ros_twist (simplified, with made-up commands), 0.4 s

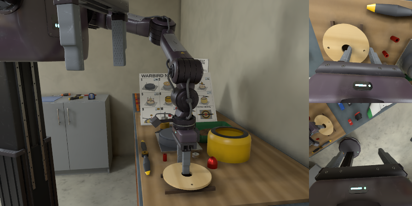R 421 -294 369, 0 0 -100, 0 -100 0, 110. L 493 25 48, 1 0 -100, -41 91 -1, 52. Base. Camera 592 -578 374, -29 93 -21, 95 30 -1

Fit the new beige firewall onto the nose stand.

right_twist: {linear: {x: 0.000, y: 0.000, z: 0.000}, angular: {x: 0.00, y: 0.00, z: 0.00}}
right_gripper: {position: 0.110}
left_twist: {linear: {x: -0.047, y: 0.153, z: 0.105}, angular: {x: 0.01, y: 0.00, z: 0.00}}
left_gripper: {position: 0.036}
cmd_vel: {linear: {x: 0.000, y: 0.000}, angular: {z: 0.000}}
